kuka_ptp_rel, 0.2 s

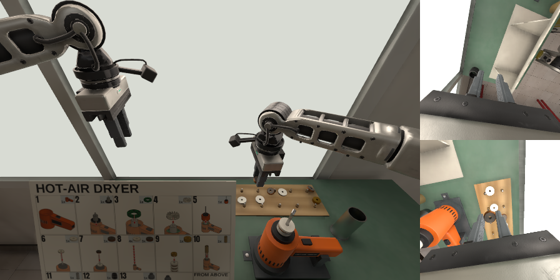R joints 83 23 -91 86 -96 85 -40, 480 -77 957, 1 0 -100, 98 21 1, 25. L joints 109 59 -91 109 -76 101 -24, 400 260 1131, 0 0 -100, -97 -24 0, 28. Torso joints 471. Base. Head 9 37. Camera 126 14 1358, 79 13 -61, 16 -99 0

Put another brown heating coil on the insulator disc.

R: PTP_REL {A1 2.89, A2 4.02, A3 1.91, A4 9.04, A5 2.50, A6 3.51, A7 4.77}
R: GRIP(21.8)
